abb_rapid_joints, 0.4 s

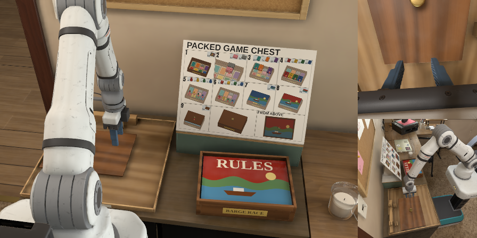R joints -8 49 106 1 27 -83, 564 71 100, -4 0 -100, 100 1 -4, 48. Torso joints 597. Base. Camera -395 -282 1007, 76 12 -64, 15 -99 0
MoveAbsJ [-7.9,48.8,106.0,0.6,27.5,-83.0], vmax, fine, tool0;
g_MoveTo 48.4;
Set_torso [597.2];
Set_base [0.0,0.0,0.0];

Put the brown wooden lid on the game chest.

MoveAbsJ [-17.7,51.1,102.3,0.3,26.6,-72.6], vmax, fine, tool0;
Set_base [0.0,0.1,0.0];
